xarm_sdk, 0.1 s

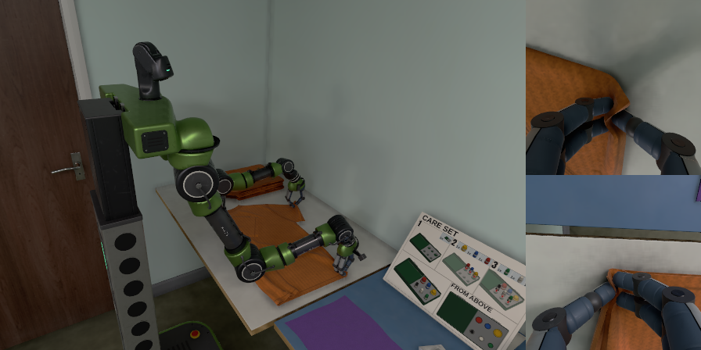R 623 -333 18, -3 0 -100, -99 -14 3, 0, tips 0 -6 144, 12 8 144, -12 9 144. L 751 172 27, -2 0 -100, 94 -35 -2, 0, tips 0 6 143, 12 -8 144, -12 -9 144. Base. Camera -210 -1059 919, 48 77 -42, 86 -52 3
right.set_servo_cartesian([623.4, -332.6, 18.1, 178.3, 0.0, -81.9])
right.set_gripper_position(0)
right.move_thumb(0.0, -6.1, 143.7)
right.move_index(11.5, 8.1, 144.2)
right.move_middle(-11.5, 8.9, 144.3)
left.set_servo_cartesian([750.9, 171.6, 27.0, -178.6, 0.3, 69.7])
left.set_gripper_position(0)
left.move_thumb(0.0, 6.1, 143.1)
left.move_index(11.5, -8.2, 143.9)
left.move_middle(-11.5, -8.5, 144.2)
base.move(0.0, 0.0, 0.0)

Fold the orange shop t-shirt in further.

right.set_servo_cartesian([629.1, -334.6, 31.1, 182.0, -0.5, -81.9])
right.move_thumb(0.0, 9.1, 136.0)
right.move_index(11.5, -1.8, 139.3)
right.move_middle(-11.5, -2.3, 139.2)
left.set_servo_cartesian([751.2, 169.4, 64.1, -181.4, -0.3, 69.7])
left.move_thumb(0.0, -9.3, 134.6)
left.move_index(11.5, 2.2, 139.4)
left.move_middle(-11.5, 1.7, 139.6)
base.move(0.1, 0.0, 0.0)
